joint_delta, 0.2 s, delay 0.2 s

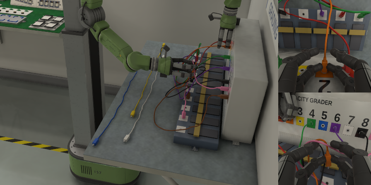R joints 31 -30 13 89 -87 48 133, 476 -249 130, 99 16 -7, 17 -97 18, 22, tips 19 -18 147, 18 20 146, -18 18 148, -18 -3 144. L joints -25 44 13 42 45 -125 -21, 596 -49 170, -4 0 -100, 0 100 0, 22, tips 18 19 147, 18 -19 147, -18 -10 145, -18 11 145. Torso joints 830. Base. Camera 528 -1503 816, -18 81 -55, 97 23 2

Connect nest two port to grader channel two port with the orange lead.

R500500500500500499501501t500499500i500500500m500442453r500544454 L499475521518513483514501t500500500i500500500m500549457r500450455 B500500500
